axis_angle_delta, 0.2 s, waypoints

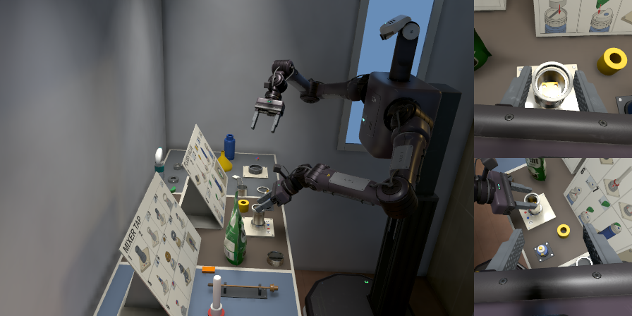R 525 -48 329, 27 66 -71, 93 -38 0, 73. L 529 166 104, 74 -10 -67, -14 -99 0, 51. Base. Camera 624 1434 860, 0 -91 -41, -100 -2 4

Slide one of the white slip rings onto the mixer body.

right position: 0.0 0.1 0.0; rotation: 0.28 -0.55 -0.79 0.4
left position: -0.2 -0.2 -0.3; rotation: -0.15 -0.26 0.96 0.2; gripper: 4.6
base: 0.0 0.0 0.0
